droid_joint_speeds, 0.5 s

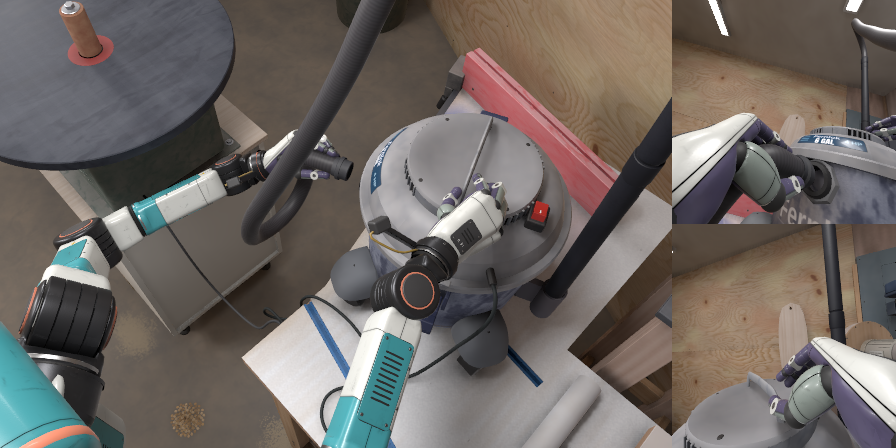R joints 94 -17 -84 54 -156 21 -73, 582 412 435, 15 86 -49, 81 17 56, 21, tips 15 30 122, 21 65 123, 4 66 123, -12 65 120, -28 67 108. L joints 148 141 -134 91 0 36 107, 361 602 252, 91 -40 -3, -31 -63 -71, 28, tips 18 -21 122, 22 -67 123, 0 -61 124, -12 -49 120, -28 -51 106. Torso joints 513. Camera 399 -83 1122, -2 53 -85, 100 3 0

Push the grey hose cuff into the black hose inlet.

[-0.04, -0.11, -0.01, -0.17, -0.04, -0.07, 0.00, 0.87, -0.001, -0.001, 0.000, 0.000, -0.008, -0.002, 0.000, -0.015, 0.000, 0.000, -0.018, 0.000, -0.001, -0.011, 0.001, 0.05, -0.04, -0.11, 0.01, 0.14, -0.07, -0.16, 0.86, 0.000, 0.000, 0.000, 0.000, 0.000, 0.000, 0.000, 0.000, 0.000, 0.000, 0.000, 0.000, 0.000, 0.000, 0.000, 0.001]
